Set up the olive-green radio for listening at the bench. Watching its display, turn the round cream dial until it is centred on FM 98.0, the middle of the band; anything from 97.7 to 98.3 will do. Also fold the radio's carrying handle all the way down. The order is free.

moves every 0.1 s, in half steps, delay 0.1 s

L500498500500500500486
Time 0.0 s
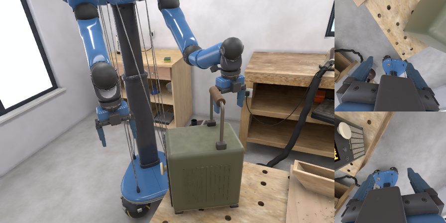C530 R448611402500600500406500466094e421574474 L549609438500600500406500466094e523573510

R503500494496500499500 L499490492496502499500
R506502487488502496500 L497474479490504501460
R510504475479504493500 L493454463484506502466
R513504465471504490500 L491436448478510501460
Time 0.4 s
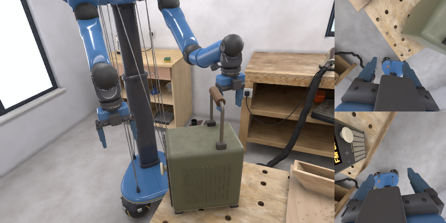C530 R449611397504599488405500468094e421576476 L548601432499600491405497470051e523571509

R514506462467506489500 L490428440474512500467
R514506460467506489500 L489430436471510502460
R516504458467506489500 L487432434471510502470
R518502458465506487500 L488432432471512502500
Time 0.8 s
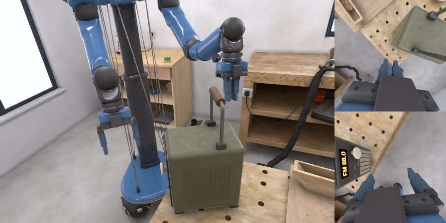C530 R452612389510594467404500472094e420581480 L546587419497596473403491478001e524564505

R518502460465506487500 L484434427471512502500
R516504462465506489500 L480440424471510502500
R516502460465506489500 L476448424474510500500
R518500460467506489500 L475458424474512500500
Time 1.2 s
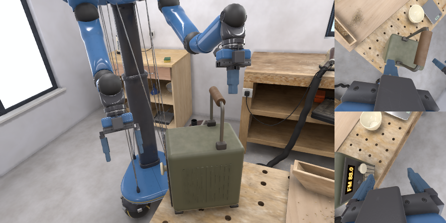C530 R456613380516581443403502476094e419587486 L542574403493588454401487489000e524554500

R519502462467506489500 L477472434478508501500
R521500465465506489500 L484486455484506502500
R523500469465506489500 L491494477
R522498471467506489500
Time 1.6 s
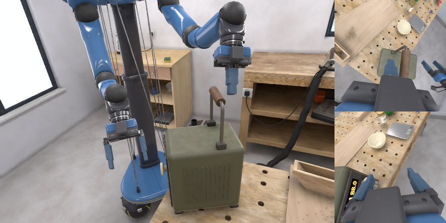C530 R461613372519562424402505480094e419590490 L538570392490582444401485496000e523548497

R521498481473504490500 L500500500498500500500
R517498492483502494500
R508498497490502497500
R502498498496500499500
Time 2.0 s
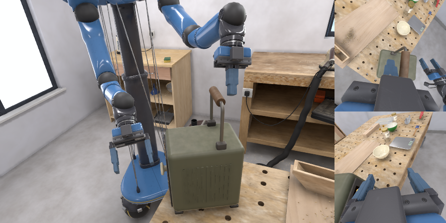C530 R465613369520550416402507481094e420591491 L538570392490582443401485496000e523549497

hold
hold
L488506496
L475510492
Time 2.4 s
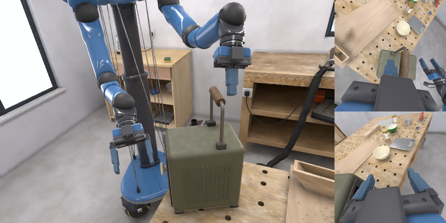C530 R465613369520550416402507481094e420591491 L537571391490582444401485496000e522549497

L459506492502500498500
L448498495504500499500
L438498495507498497500
L430502496507498495500
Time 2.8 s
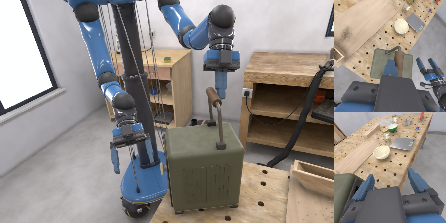C530 R465613369520550416402507481094e420591491 L525572390492584447401487494000e516548496

L426510496507500495500
L426518496509500495500
L430528496508500497500
L432536498507500497500
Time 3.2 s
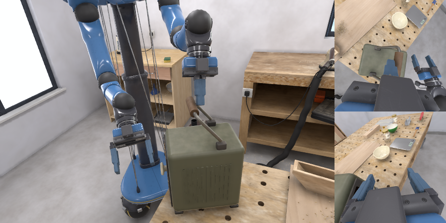C530 R465613369520550416402507481094e420591491 L512578389495588452401491493000e507547494

L441542500507500497500
R498498502 L449544501506500499500
L465546501504500499500
R500500500 L478542499504500499500
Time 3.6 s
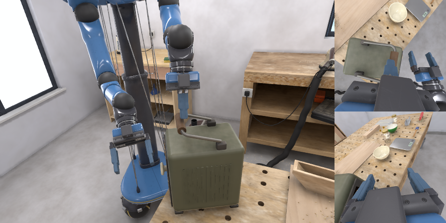C530 R464613369520550416402507481094e420591491 L501587388498590456400494493000e501547493

L490530501
R502500500 L496518499502500500500
hold
hold
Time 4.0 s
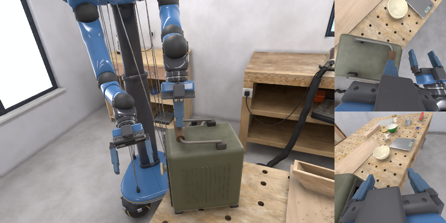C530 R465613369520550416402507481094e420591491 L500592388498591458400494493000e499545493

L500504502
hold
R500500500
R504500501
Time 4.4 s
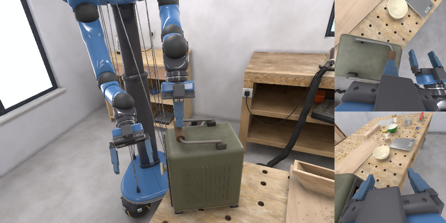C530 R465613369520550416402507481094e420591491 L500592388498590457400494493000e499546493

R514504500
R522510501
R526516504
R525520508 L500506500
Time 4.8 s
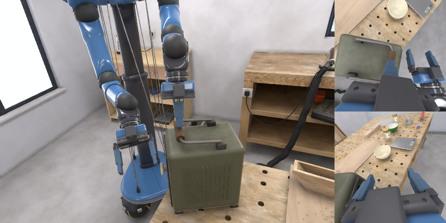C530 R469615369520550416402507481094e422590491 L500592388498590457400494493000e499546493

R517522510500502500500
R507522509
R503518507
R501512504
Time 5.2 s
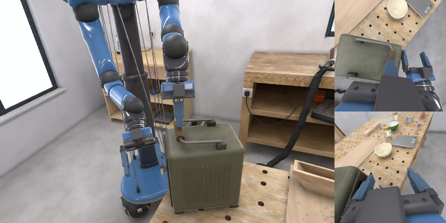C530 R471619371519549415402507482093e423590492 L500592388498590457400494493000e499545493

R500510498
R501512494
R500516486
R501518482
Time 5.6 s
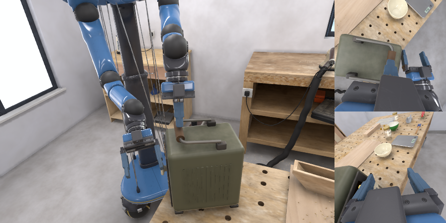C530 R471620370520549415402508482094e423589491 L500592388498590457400494493000e499545493

R501520480
R501520480
R501520480
R501520482
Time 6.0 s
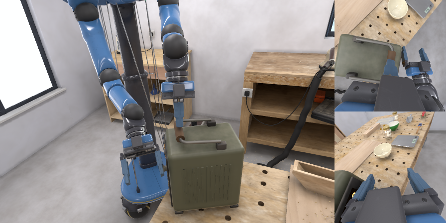C530 R472623364520549415402508482094e425585486 L500592388498590457400494493000e499545493

R500518486
R501516492
R500512498
R500510500
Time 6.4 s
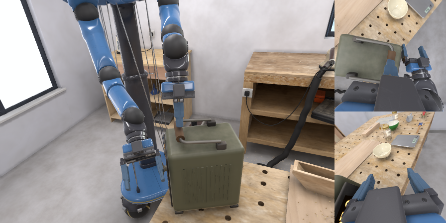C530 R472624363520549415402508482093e426582483 L500592388498590457400494493000e499545493

hold
hold
hold
R500502502 L502484502500500500540
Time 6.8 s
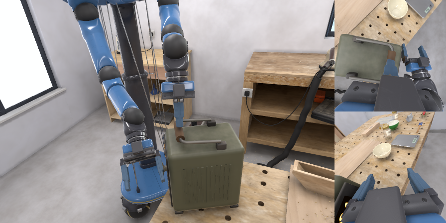C530 R472624363520550415402508482094e426581483 L500591388498591458400494493000e499545493

R496492501 L507458507500500500540
R486474500 L522432519500500500540
R471456502 L536422533500500500540
R450452513 L544436545500500500540
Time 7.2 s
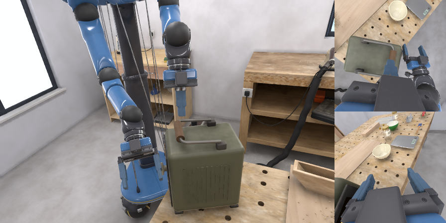C530 R467618363519550416402507482094e424584485 L505577393498590457400495493019e502549494

R432458523 L546456549502500500540
R430468524 L537476538502500500540
R440478522 L523488521500500500540
R457488516 L511498510500500500539
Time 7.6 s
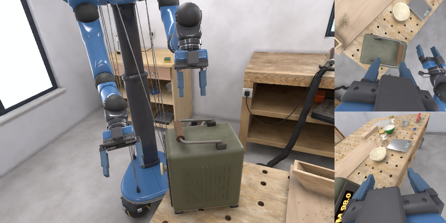C530 R453612368520550415402507481094e416592492 L512572400498590457400494493077e506555496

R473494508
hold
R498500502
R500498502
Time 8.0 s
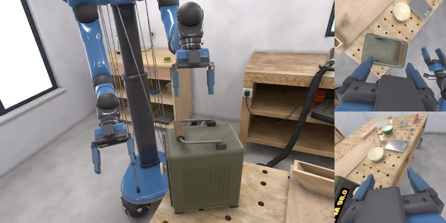C530 R451611369519550415402507481094e414594493 L512573400498590457400494493094e506555497

hold
hold
hold
hold
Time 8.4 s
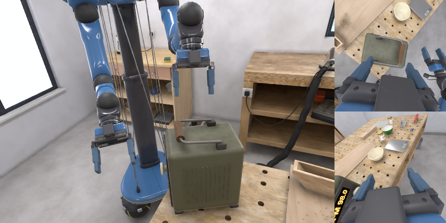C530 R451611369519550415402507482094e414594493 L512572400498590457400494493094e506555497

hold
hold
hold
hold
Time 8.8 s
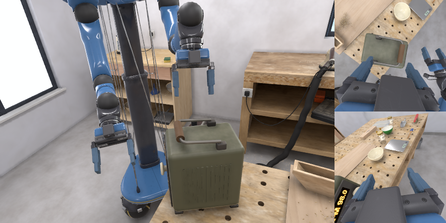C530 R451611369519550415402507482094e414594493 L512573400498590457400494493094e506555497

hold
hold
hold
hold
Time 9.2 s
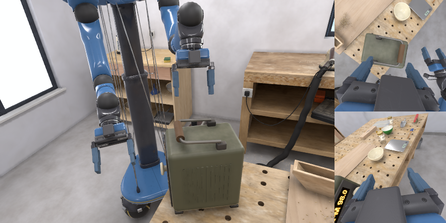C530 R451611369519550415402507482094e414594493 L512572400498590457400494493094e506555497

done
